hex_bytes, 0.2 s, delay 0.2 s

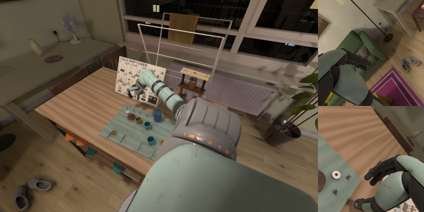R -156 569 625, 0 100 0, -92 0 38, 35, tips 12 16 105, 20 63 106, 6 63 105. L -561 171 -152, 0 100 0, 89 0 -45, 81, tips 13 10 103, 18 -89 104, 3 -90 105. Base. Head -63 46. Camera 698, 0 72 69, 100 0 0

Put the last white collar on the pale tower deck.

8A88D595D7EC80C75A9048008008008008008008008008007FB7FD802800800800000800800800800800800800800800800800800800800
